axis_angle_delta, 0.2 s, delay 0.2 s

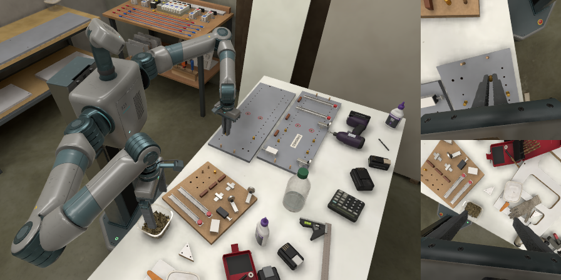R 425 -398 1165, 0 0 -100, 18 -98 0, 122. L 468 267 884, 0 0 -100, -94 34 0, 10. Base. Camera 750 -828 1971, -23 67 -71, 95 30 -2

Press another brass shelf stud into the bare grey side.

right position: 0.0 0.0 0.0
left position: 0.4 11.4 -0.1; rotation: 0.08 0.00 1.00 3.2; gripper: 0.0
base: 0.0 0.0 0.0
